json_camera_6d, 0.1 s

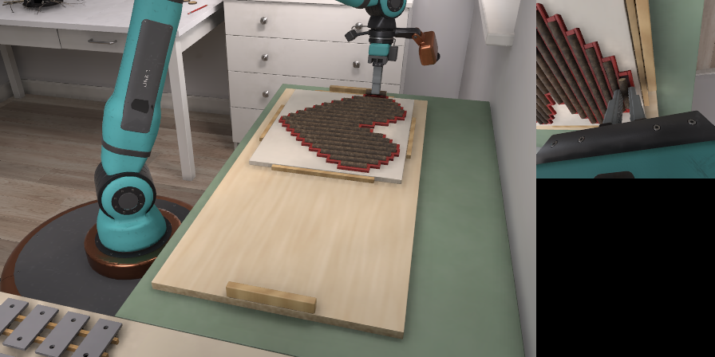R 290 -241 1419, -3 94 35, 29 -33 90, 12. Camera 603, -2 -85 -52
{"arm": {"position": [0.290, -0.241, 1.419], "rotation": [-0.957, -0.128, 0.262, 0.290, -0.330, 0.898], "gripper": 0.012}}

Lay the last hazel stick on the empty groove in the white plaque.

{"arm": {"position": [0.290, -0.235, 1.423], "rotation": [-0.957, -0.128, 0.262, 0.290, -0.330, 0.898], "gripper": 0.000}}
